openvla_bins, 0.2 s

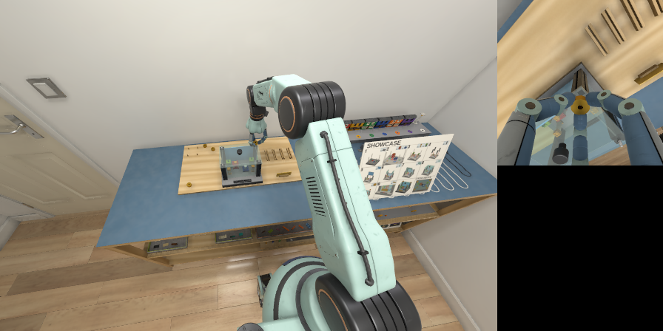R 35 -119 833, 0 60 80, 48 70 -53, 18, tips 0 -16 146, 14 9 146, -15 9 146. Base. Head -7 53. Camera 764, 0 -60 -80

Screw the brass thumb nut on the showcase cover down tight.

128 128 128 128 127 126 5 128 126 129 129 129 129 126 129 129 128 128 128 128 128
